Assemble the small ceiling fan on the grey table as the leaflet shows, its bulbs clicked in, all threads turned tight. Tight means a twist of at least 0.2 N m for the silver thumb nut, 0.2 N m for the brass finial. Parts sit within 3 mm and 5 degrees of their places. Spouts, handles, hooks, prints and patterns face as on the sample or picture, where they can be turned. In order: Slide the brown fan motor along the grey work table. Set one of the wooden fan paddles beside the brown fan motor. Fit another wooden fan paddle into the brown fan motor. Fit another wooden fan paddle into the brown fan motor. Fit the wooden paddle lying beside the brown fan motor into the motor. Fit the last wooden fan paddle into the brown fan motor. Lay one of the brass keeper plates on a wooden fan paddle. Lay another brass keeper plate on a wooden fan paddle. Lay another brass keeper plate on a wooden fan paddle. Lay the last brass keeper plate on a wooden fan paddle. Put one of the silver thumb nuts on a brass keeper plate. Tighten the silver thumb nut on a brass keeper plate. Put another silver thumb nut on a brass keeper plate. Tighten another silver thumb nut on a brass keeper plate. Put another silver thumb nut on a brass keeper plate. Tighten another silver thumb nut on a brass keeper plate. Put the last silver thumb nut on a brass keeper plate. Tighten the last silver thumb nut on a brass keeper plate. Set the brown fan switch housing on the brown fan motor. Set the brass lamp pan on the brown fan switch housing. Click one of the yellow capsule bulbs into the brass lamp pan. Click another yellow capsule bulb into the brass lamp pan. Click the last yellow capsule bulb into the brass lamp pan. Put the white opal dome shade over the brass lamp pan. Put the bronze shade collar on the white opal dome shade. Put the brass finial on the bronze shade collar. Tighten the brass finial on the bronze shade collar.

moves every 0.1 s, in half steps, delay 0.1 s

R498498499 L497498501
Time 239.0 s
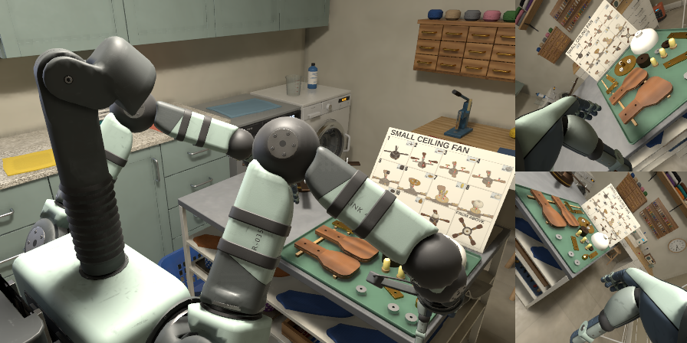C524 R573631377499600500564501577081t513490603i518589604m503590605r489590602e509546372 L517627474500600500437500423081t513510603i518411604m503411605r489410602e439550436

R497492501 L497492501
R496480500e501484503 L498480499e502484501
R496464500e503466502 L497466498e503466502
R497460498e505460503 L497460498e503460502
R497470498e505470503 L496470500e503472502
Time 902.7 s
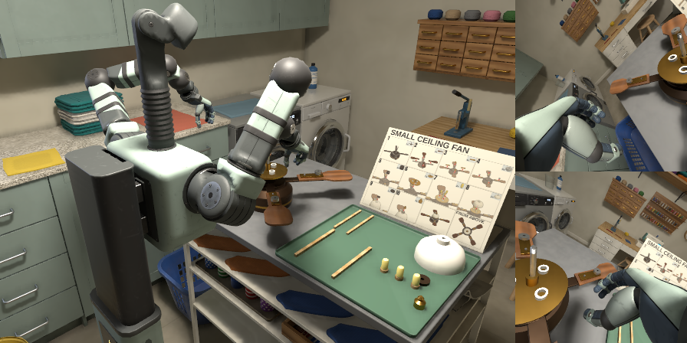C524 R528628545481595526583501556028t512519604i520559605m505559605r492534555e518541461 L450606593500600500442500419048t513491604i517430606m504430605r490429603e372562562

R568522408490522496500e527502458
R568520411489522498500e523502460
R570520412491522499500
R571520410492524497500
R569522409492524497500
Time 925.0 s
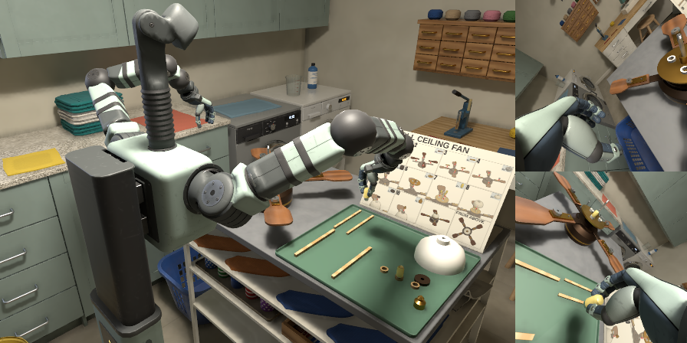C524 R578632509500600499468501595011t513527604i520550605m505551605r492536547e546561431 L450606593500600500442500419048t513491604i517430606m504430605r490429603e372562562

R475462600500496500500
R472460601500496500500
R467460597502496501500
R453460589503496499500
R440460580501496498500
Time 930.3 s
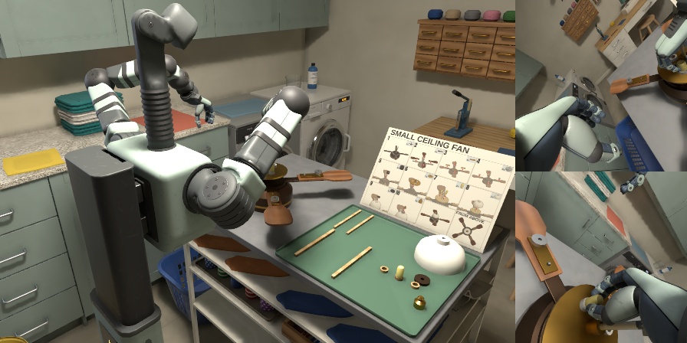C524 R498636572499600498466502594011t513526604i520550605m505550605r492536547e520561485 L450606593500600500442500419048t513491604i517430606m504430605r490429603e372562562

hold
Rt500509498i499496499m500497499
Rt500503499i500499499m500499499
Rt500499500i500501500m500501500
hold
Rt500499500i500501500m500501500
Ri500501500m500501500
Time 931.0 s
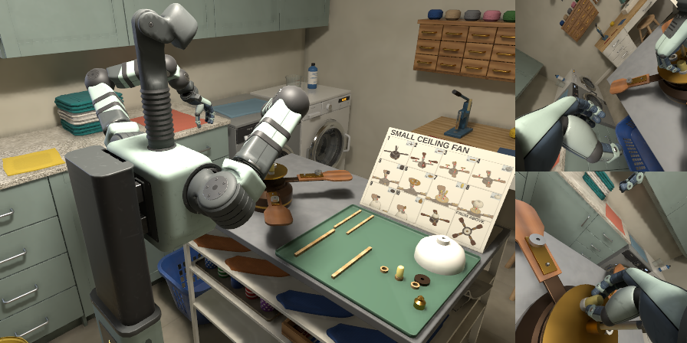C524 R498636572499600498467502594014t513524605i520551605m505551605r492536547e520561485 L450606593500600500442500419048t513491604i517430606m504430605r490429603e372562562

Rt500497500i500503500m500504500
Rt500496500i500504500m500504500
hold
Rt500499500i500503500m500502500r500499504
R501496498t500501500
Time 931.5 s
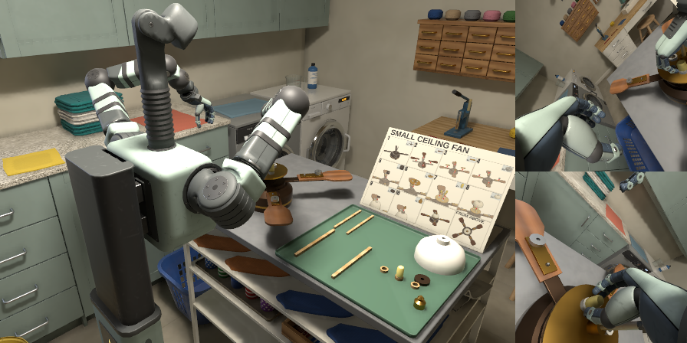C524 R498636572499600498467502594022t513520605i520555605m505555605r492536547e520561485 L450606593500600500442500419048t513491604i517430606m504430605r490429603e372562562

R501484498r500499504
R499470497r500499504
R497466505r500499504
R494472513
R492488516r500499502
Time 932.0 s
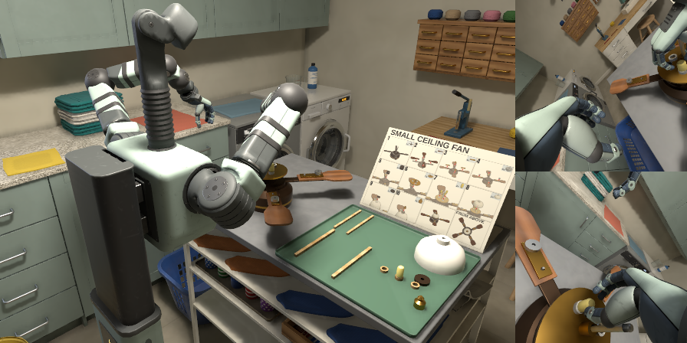C524 R498631573499600498467502594022t513522605i520556605m505556605r492534554e519559484 L450606593500600500442500419048t513491604i517430606m504430605r490429603e372562562

R494504513
R498514506
R500516500
R499524497
R501530498500500500500t500503499
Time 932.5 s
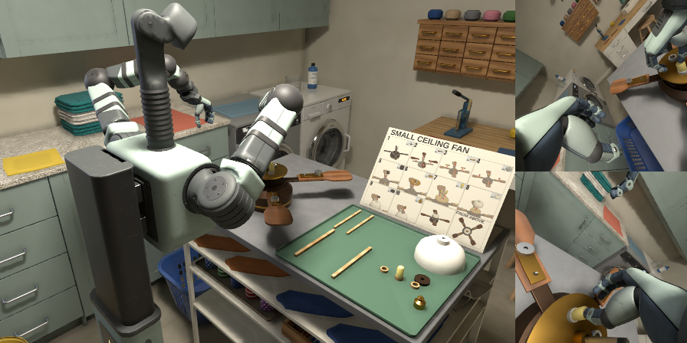C524 R497631576499600499467501594024t513520605i520556605m505556605r492534555e517560487 L450606593500600500442500419048t513491604i517430606m504430605r490429603e372562562

R501536498
R501542498t501504500
R501540498
Rt501508500
Rt501509500
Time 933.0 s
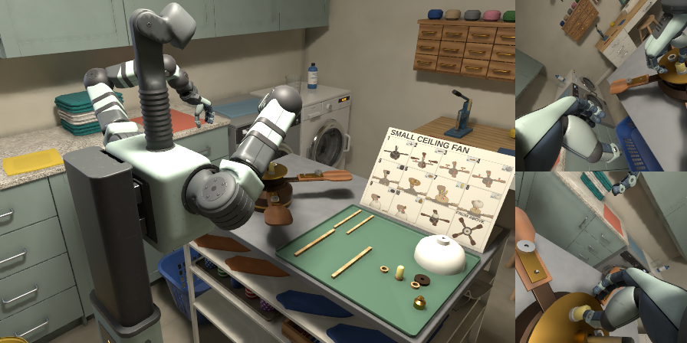C524 R497632576500600498467502594027t512517604i520556605m505556605r492534555e516561487 L450606592500600500442501419048t513491604i517430606m504430605r490429603e373562562

Rt501510500
R500530500t501510500
R500516500t501511499
R500496500t501508499i500503500m500504500
R499472502
R497442498i500503500
R498410492t500497500
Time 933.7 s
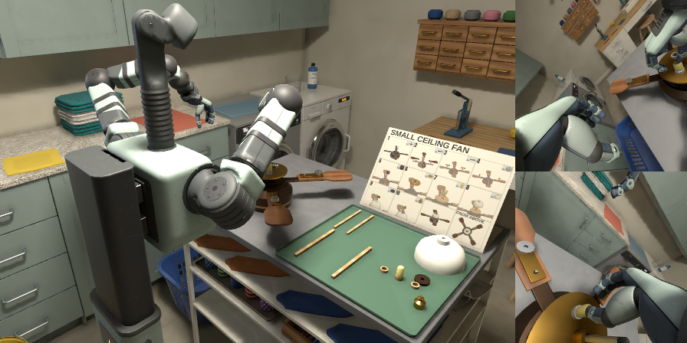C524 R497631576500600497467503594021t513525604i520558605m505559605r492534555e516560487 L450607594500600500442500419048t513491604i517430606m504430605r490429603e372562562

R503396481503498499500t500494501
R520418453502496501500e516464456
R537454426e543468435
R549488408500496500500t500498500e555474421
R551506400500496500500
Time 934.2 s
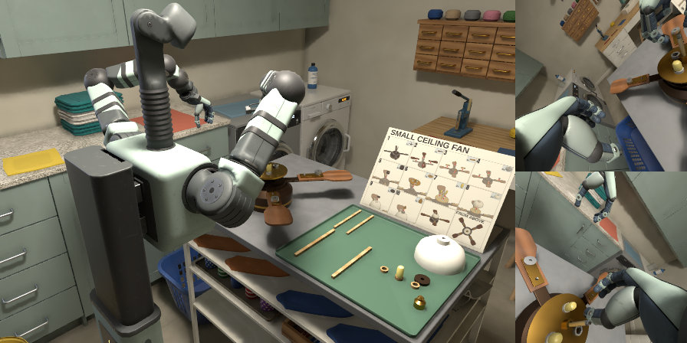C524 R500611568499600499465501594027t513520605i520560605m505560605r492534555e518550475 L450606593500600500442500419048t513491604i517430606m504430605r490429603e372562562

R551516397
R549516396500498500500
R547516395500496500500
R549516396
R551518397499496502500
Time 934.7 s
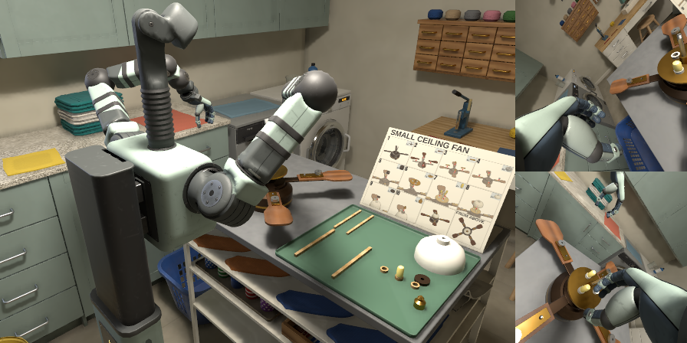C524 R514614542500600500462500593028t513519605i520560605m505560605r492534555e531546451 L450606593500600500442500419048t513491604i517430606m504430605r490429603e372562562

R552518398e530520408
R554516399498496499500e525524407
R556516400
R560516405500498500500
R567518410500496500500
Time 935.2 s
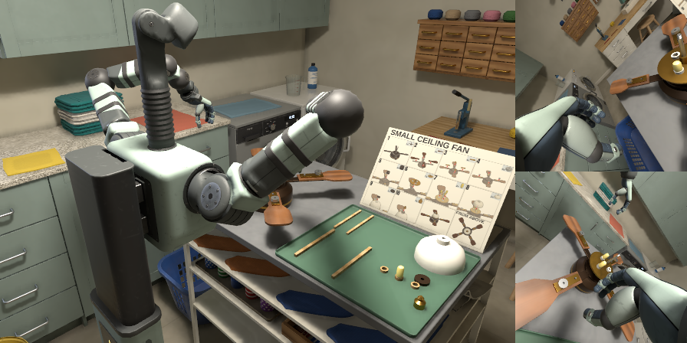C524 R529618516500600499460501591028t513519605i520560605m505560605r492534555e538551426 L450606593500600500442500419048t513491604i517430606m504430605r490429603e372562562

R577518416
R581516424498498499500
R585516426498498499500
R587516430500496500500
R589516431
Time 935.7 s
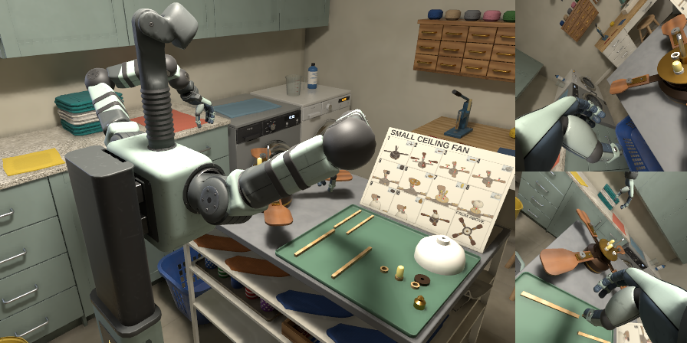C524 R549623495500600500457500590028t513519605i520560605m505560605r492534555e539559408 L450606593500600500442500419048t513491604i517430606m504430605r490429603e372562562

R589516431498498499500
R587516430498496499500e506510502
R586516431
R589518431
R588522432499498497500
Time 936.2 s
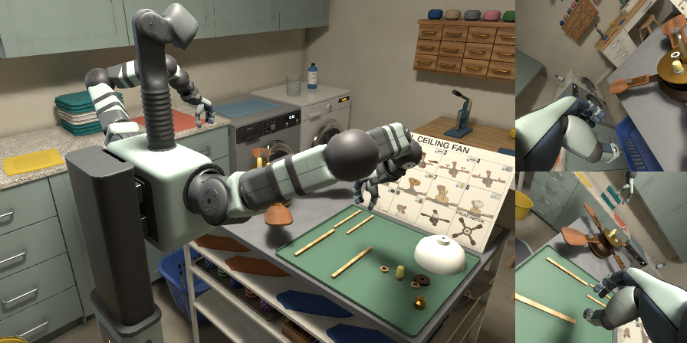C524 R573627477499600500455500589028t513519605i520560605m505560605r492534555e541563406 L450606593500600500442500419048t513491604i517430606m504430605r490429603e372562562

R581538435499496497500
R569556444498496499500
R550580458498496499500
R530596474
R513590487501498498500
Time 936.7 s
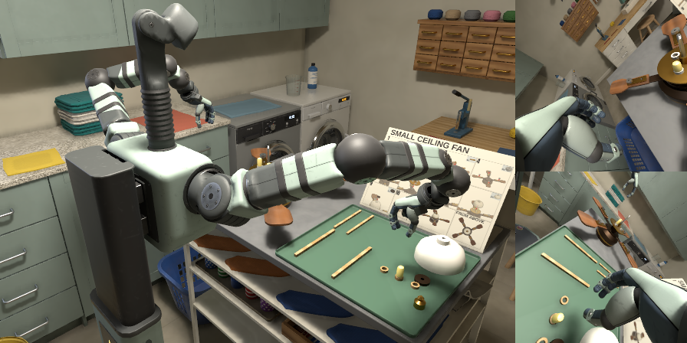C524 R593640463499600500452500588028t513519605i520560605m505560605r492534555e547568413 L450606593500600500442500419048t513491604i517430606m504430605r490429603e372562562

R502570497501498498500
R497538501
hold
hold
hold
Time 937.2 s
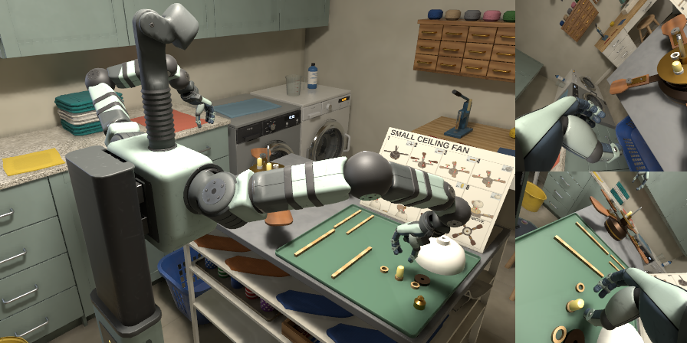C524 R595655461500600500451500587028t513519605i520560605m505560605r492534555e550576414 L450606593500600500442500419048t513491604i517430606m504430605r490429603e372562562

hold
hold
R496498500
R494498501
hold
hold
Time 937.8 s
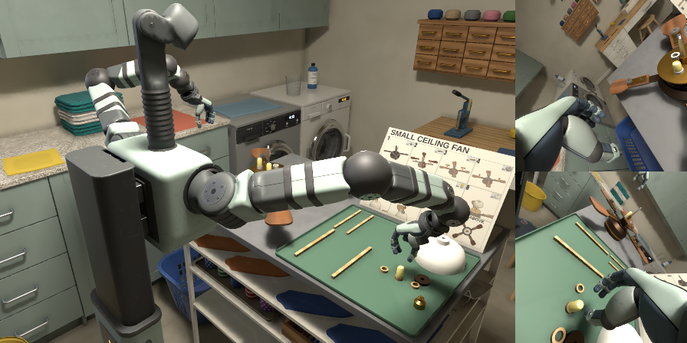C524 R594655461500600500451500587028t513519605i520560605m505560605r492534555e550576414 L450606593500600500442500419048t513491604i517430606m504430605r490429603e372562562

hold
R497518498
R497538498
R495548497
R497546498
R496538500
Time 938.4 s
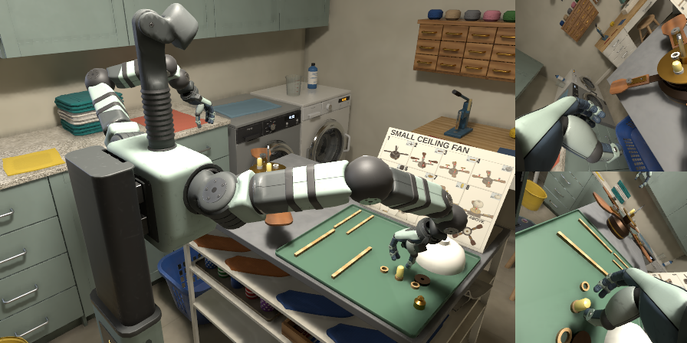C524 R594662461500600500451500587028t513519605i520560605m505560605r492534555e551579415 L450606593500600500442500419048t513491604i517430606m504430605r490429603e372562562

R496526500
R497514498
hold
R498498499
Rt500502500i500498500m500499500
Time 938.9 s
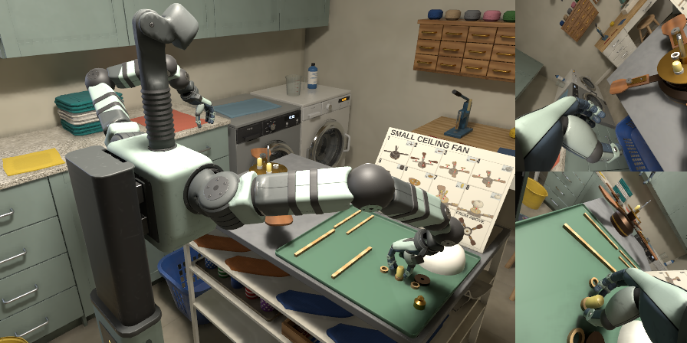C524 R594668461500600500451500587028t513519605i520560605m505560605r492534555e553583415 L450606593500600500442500419048t513491604i517430606m504430605r490429603e372562562

Rt500505500i500495500m500496500
Rt500505500
Rt500505500i500495500m500496500
Rt500504500i500495500m500496500
Rt500504500i500495500m500496500
Rt500504500i500495500m500496500
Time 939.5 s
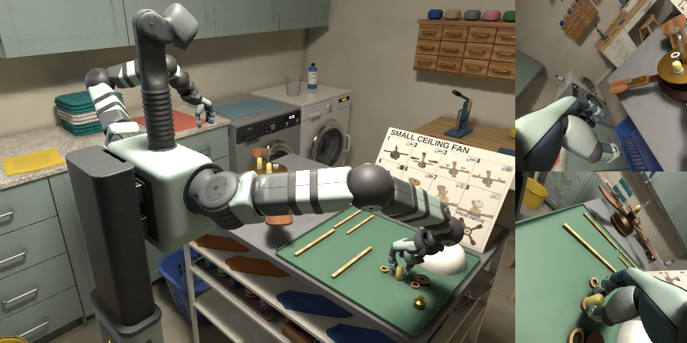C524 R594668461500600500451500587016t513525605i520553605m505554605r492534555e553583415 L450606593500600500442500419048t513491604i517430606m504430605r490429603e372562562

Rt500499500i500499500m500496500
Rt500499500m500496501
Rt500504499i499497499m500500499
Rt501510498i499495499m500499499r500500499
Rr500500497
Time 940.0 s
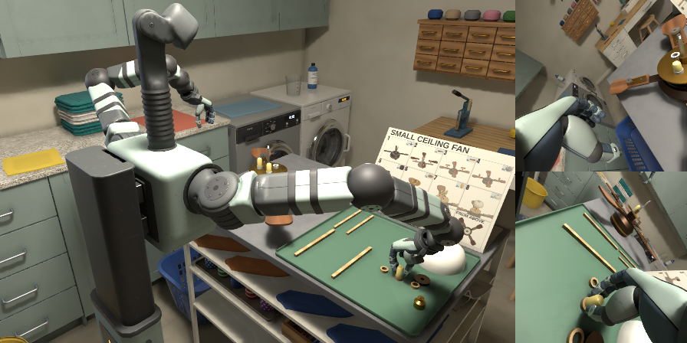C524 R594668461500600500451500587014t513525605i520551606m505551605r492534555e553583415 L450606593500600500442500419048t513491604i517430606m504430605r490429603e372562562

Rt501510497m500498499
Ri499494498m500497499
Rr500500498
Rr500500498
Rr500500498
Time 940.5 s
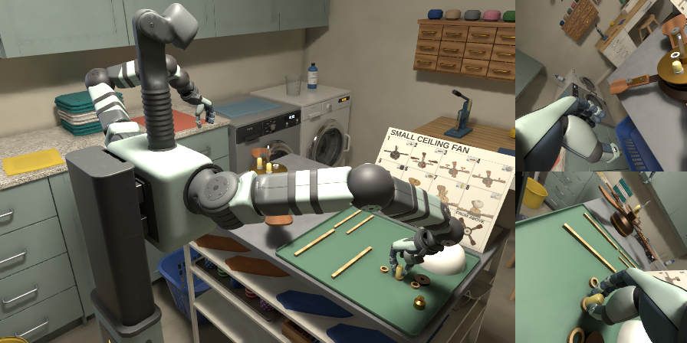C524 R594668461500600500451500587012t512527604i520550606m505552605r492534552e553583415 L450606593500600500442500419048t513491604i517430606m504430605r490429603e372562562

R498496499t501510497m500496498r500500498
R497486501r500500498
R496476507r500501498
R487472528i499494498r500501498
R477472554
R469468580e502486520
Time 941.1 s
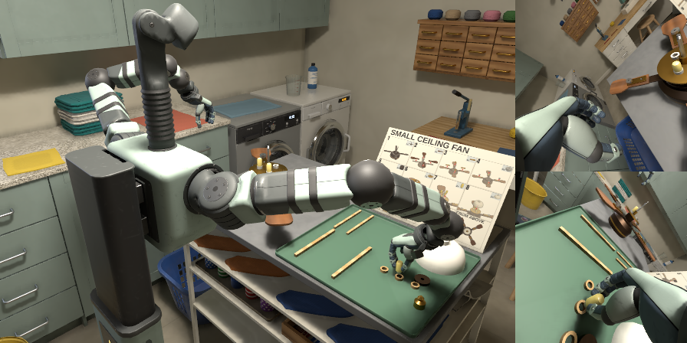C524 R593665463500600500451500587011t512527604i520550606m506551605r492534548e552581415 L450606593500600500442500419048t513491604i517430606m504430605r490429603e372562562

R462466594r500501499
R460468598
R459468599
R460466600
R460466600
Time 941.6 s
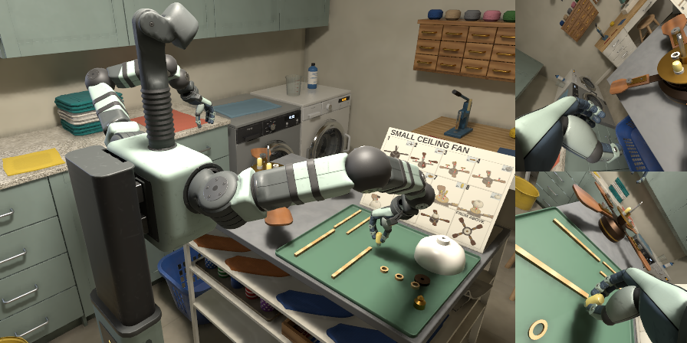C524 R584657487500600500451500587011t512527604i521550606m506551605r492536547e552576423 L450606593500600500442500419048t513491604i517430606m504430605r490429603e372562562

R460466600
R459466599
R460466598
R456466595
R451466592
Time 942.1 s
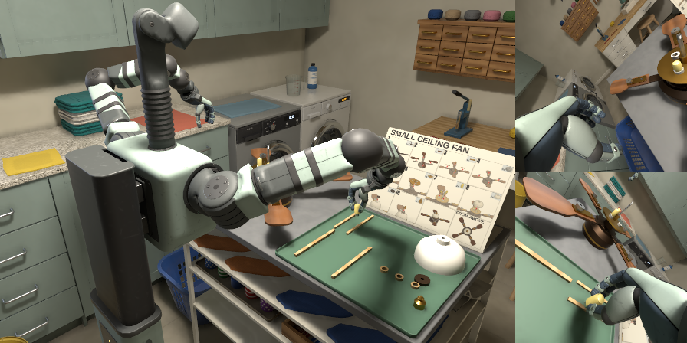C524 R573648513500600499451500587011t512527604i521550606m506551605r492536547e552572438 L450606593500600500442500419048t513491604i517430606m504430605r490429603e372562562

R445466591
R437466585e485494557
R429466578e483494553
R425466573501500498500e480490551
R420466570
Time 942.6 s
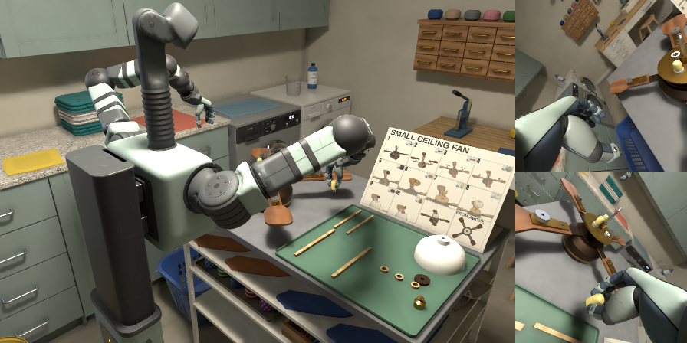C524 R558640537500600499451500587011t512527604i521550606m506551605r492536547e548569453 L450606593500600500442500419048t513491604i517430606m504430605r490429603e372562562

R420466567
R420466567t502510497i498493498r500501500
R421466569
R420468570
R418468569
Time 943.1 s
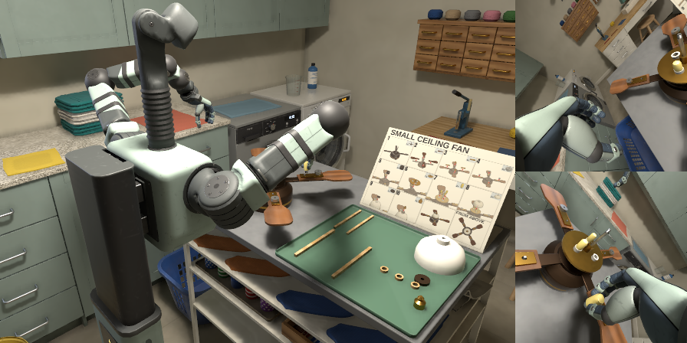C524 R537631556501600499451501587011t513527604i520550606m506551605r492536547e540565467 L450606593500600500442500419048t513491604i517430606m504430605r490429603e372562562

R420468567t502511497
R421468566i499493497
R424476563
R447502542
R472526522t502512497
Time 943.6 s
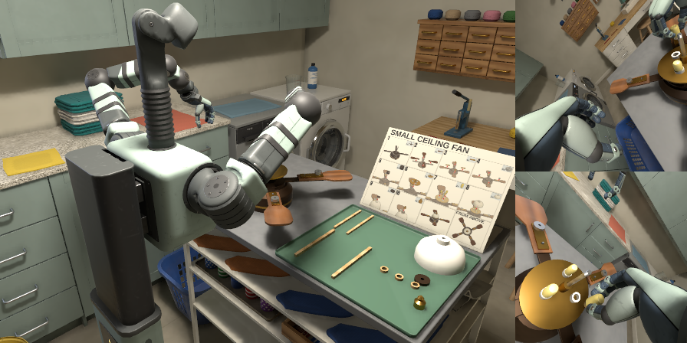C524 R516624574501600499451501587011t513527604i520550605m506551605r492537547e526564483 L450606593500600500442500419048t513491604i517430606m504430605r490429603e372562562

R492524505
hold
R500500496i498492498
hold
hold
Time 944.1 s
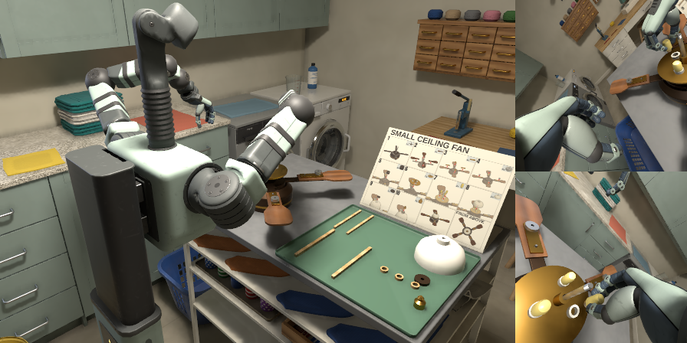C524 R512628577500600499451501587011t513527605i520550605m506551605r492537547e524567486 L450606593500600500442500419048t513491604i517430606m504430605r490429603e372562562

hold
R503498495
hold
R502498494
hold
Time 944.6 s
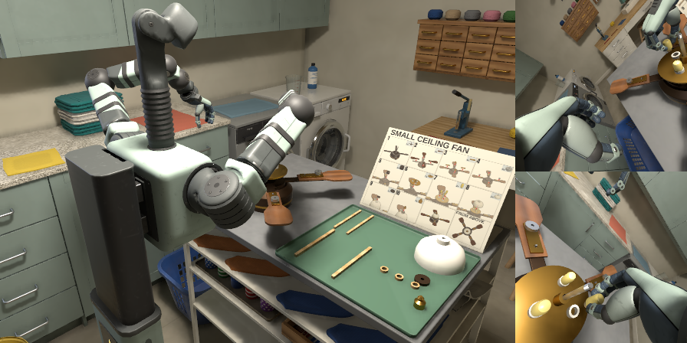C524 R512628577500600499451501587011t513527605i520550606m506551605r492537547e524567486 L450606593500600500442500419048t513491604i517430606m504430605r490429603e372562562

hold
hold
R504514490498500503500
R507528485497500508500
R507532485499500509500
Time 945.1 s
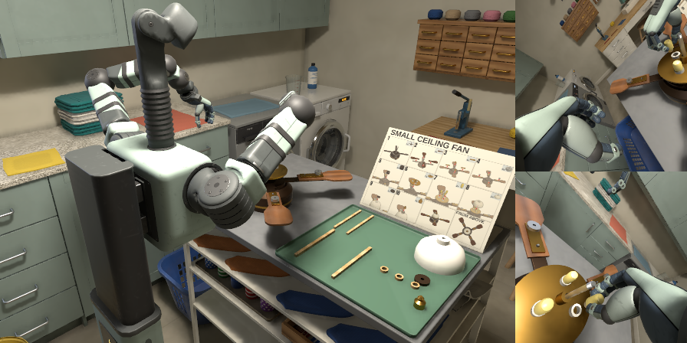C524 R513630576499600498451501587011t513527605i520550606m506551605r492537547e524567486 L450606593500600500442500419048t513491604i517430606m504430605r490429603e372562562

R505528489
R501524491499500502500
R499520494
hold
R499502497
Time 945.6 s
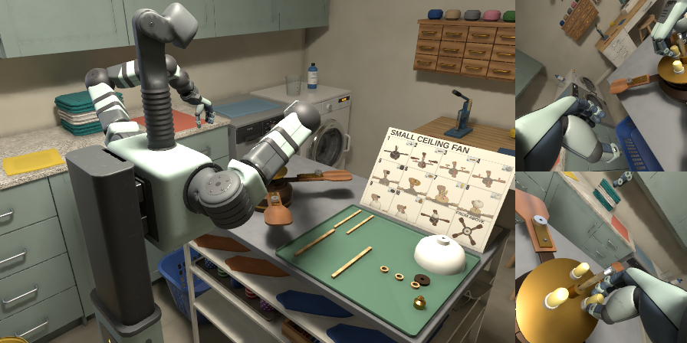C524 R513637575495600498451500587011t513527605i520550606m506551604r492537547e527571485 L450606593500600500442500419048t513491604i517430606m504430605r490429603e372562562

hold
hold
R498500499500490500500
R497500501500482500500
R496500502500478500500
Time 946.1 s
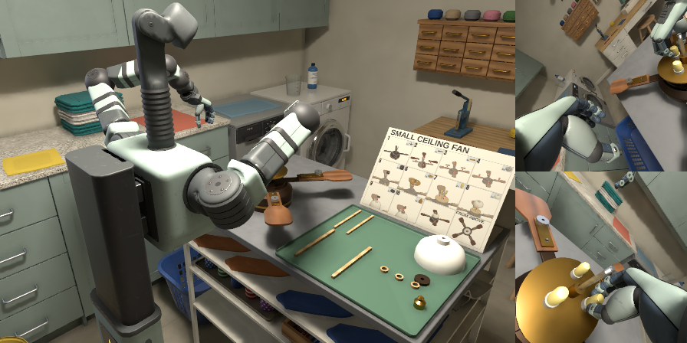C524 R513637575496600497447500585011t513527605i520550606m506551604r492537547e527571486 L450606593500600500442500419048t513491604i517430606m504430605r490429603e372562562

R494500501500478500500
R494500501500478500500t501512496m499497499
R494500501502478501500
R494500501502478501500
R494500501500480500500
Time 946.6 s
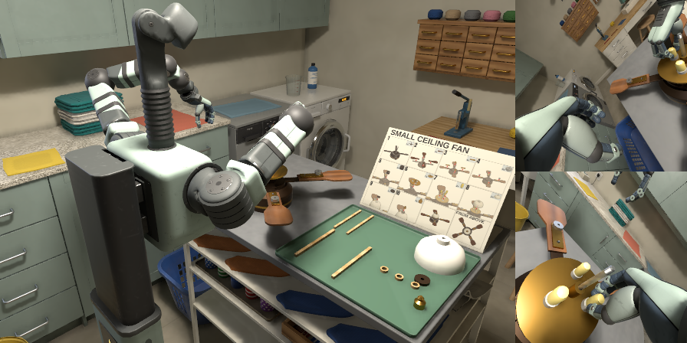C524 R512637576496600497431499573011t513527605i520550606m505551604r492537547e524575490 L450606593500600500442500419048t513491604i517430606m504430605r490429603e372562562

R496498500500488500500
hold
hold
R500500496500500500500
hold
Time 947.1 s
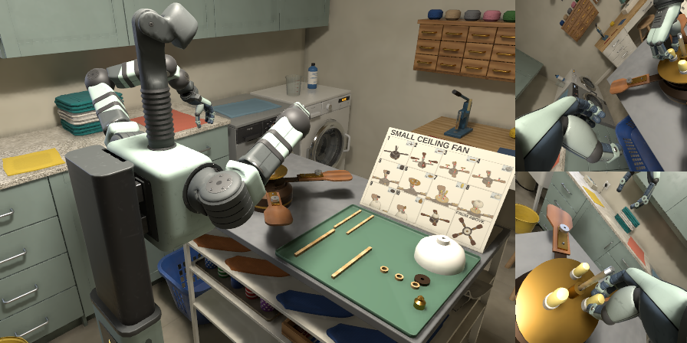C524 R512637577496600497426499567011t512527605i520550606m505551605r492537547e522577492 L450606593500600500442500419048t513491604i517430606m504430605r490429603e372562562

hold
Rt501508498i499494498m500498500
Rt500503499i500498499m500499500
Rt500499500i500501500m500501500
hold
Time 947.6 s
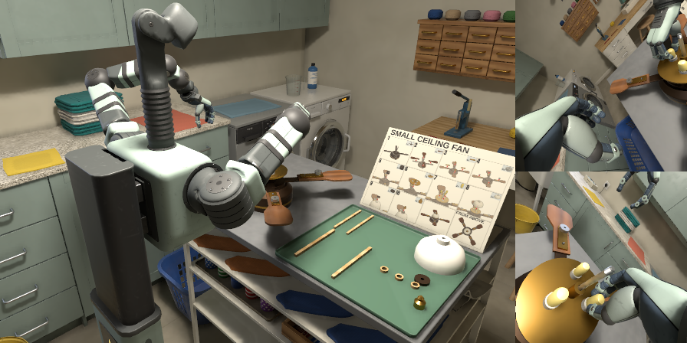C524 R512637577496600496426499567012t512526605i520550606m505552605r492537547e522577492 L450606593500600500442500419048t513491604i517430606m504430605r490429603e372562562

Ri500501500m500501500
Rt500499500i500501500m500501500
Rt500497500i500503500m500503500
Rt500495500i499505500m500504500
Rt500496500r500500501
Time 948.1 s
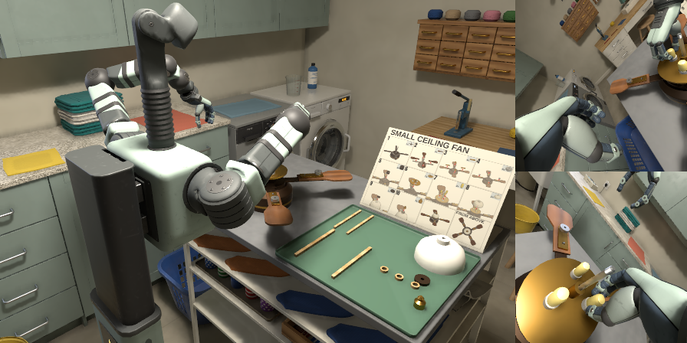C524 R512637577496600496426499567017t512524605i520553606m505554605r492537547e522577492 L450606593500600500442500419048t513491604i517430606m504430605r490429603e372562562

Rt501498500i500504500r500499504
R500496496t501500500i500501500r500497505
R500482496r500498506
R499468497t500501500
R493464503r500500503
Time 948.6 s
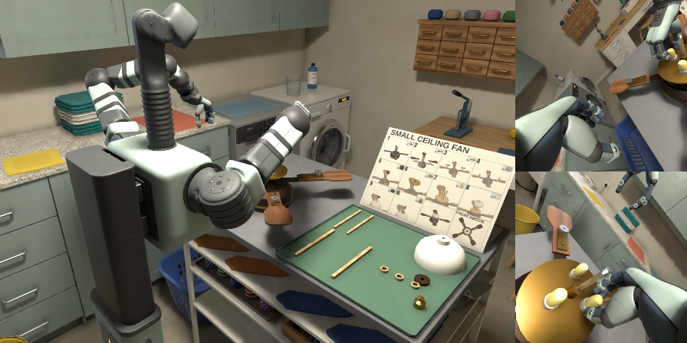C524 R512635577496600496426499567023t513521605i520557606m505557605r492534553e522576492 L450606593500600500442500419048t513491604i517430606m504430605r490429603e372562562

R487470509r500500502
R484486511
R485502512
R490514505
R498516499
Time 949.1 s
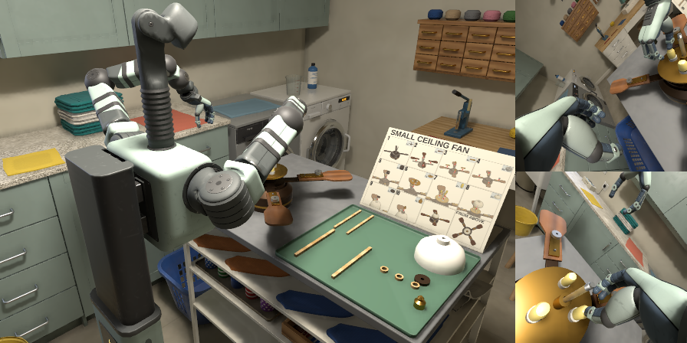C524 R509631580496600496426499567023t513522605i520557606m505557605r492534555e518576495 L450606593500600500442500419048t513491604i517430606m504430605r490429603e372562562

R499522494m501500500
R498528496
R497536498
R498538499
R497540498t501502500
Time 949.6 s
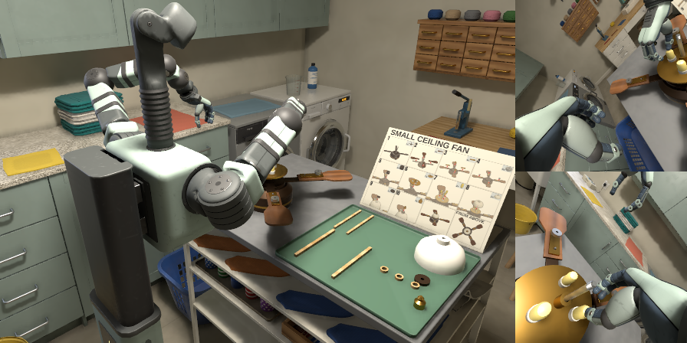C524 R509631580497600497426500568023t512521604i520557606m506557605r492534555e517577495 L450606593500600500442501419048t513491604i517430606m504430605r490429603e372562562

hold
hold
Rt502502501
R496536500
R496520500
R497502498t502498501i500503499m500503500
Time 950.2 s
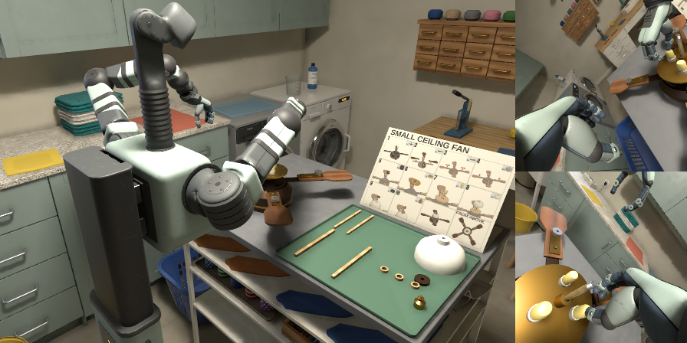C524 R509632580498600497426501568023t512522604i520557606m506557605r492534555e517577496 L450606593500600500442500419048t513491604i517430606m504430605r490429603e373562562

R503482492501502503500t502494501i500506499m500506500
R515466484502506504500t502490500i500509499m500509500
R544468457503520502500t500490500i500509500m500508500
R570490433502530501500e571462429
R585504421501536498500t499498499e576474420
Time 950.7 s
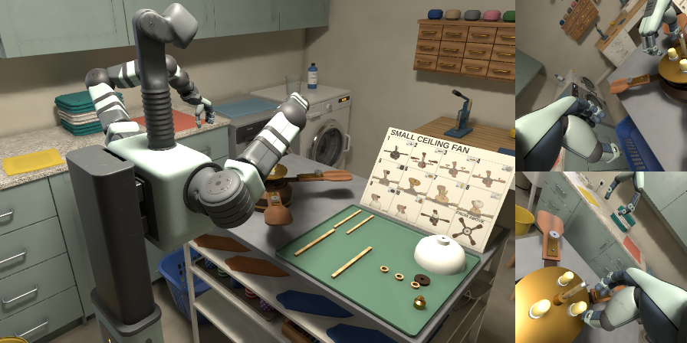C524 R513627577496600496430500572039t514513605i520565605m506565605r492534555e522571490 L450607594500600500442500419048t513491604i517430606m504430605r490429603e372562562

R587510422500538500500e567484420
R585508426500538500500t499500500
R584508427500536500500
R583508425501536498500
R584508423501538498500
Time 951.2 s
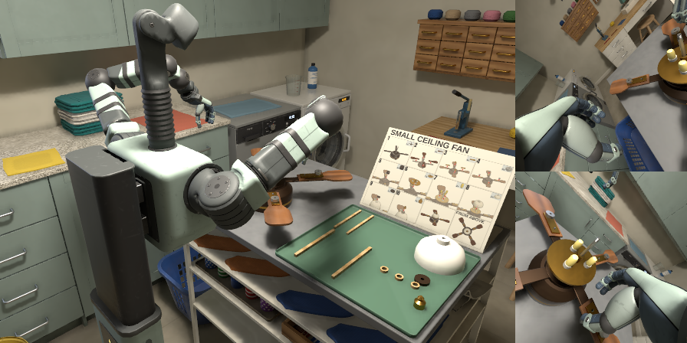C524 R536629558496600499458500591044t513511604i520568605m506567605r492534555e539566468 L450606593500600500442500419048t513491604i517430606m504430605r490429603e372562562

R586508424498538499500
R587508425498538499500
R585510426500538500500e524510435
R585508426501538498500e522514436
R584508427501536498500
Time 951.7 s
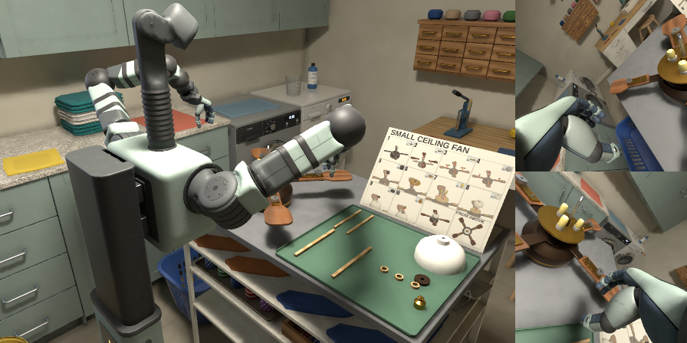C524 R558631539497600500492500600044t513511605i520568605m506567605r492534555e547565448 L450606593500600500442500419048t513491604i517430606m504430605r490429603e372562562

R585508426498536499500
R586506424498538499500
R585506426498538499500
R585508426500538500500
R584508427499536497500
